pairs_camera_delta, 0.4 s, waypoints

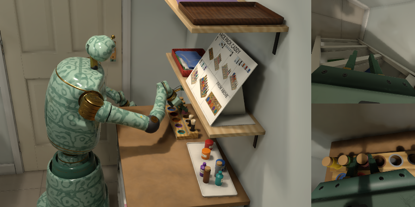R 173 28 2135, 63 54 56, 30 49 -82, 28. L -133 104 2450, 52 70 49, 84 -53 -14, 35. Base. Camera 1896, 4 -88 -48

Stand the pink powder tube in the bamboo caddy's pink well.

R: position x=+0 y=+1 z=+0 rotation rx=+0.0 ry=-0.1 rz=+0.1 grip=+15 | L: position x=+0 y=+0 z=+0 | base forward=+0 left=+0 turn_left=+0.0
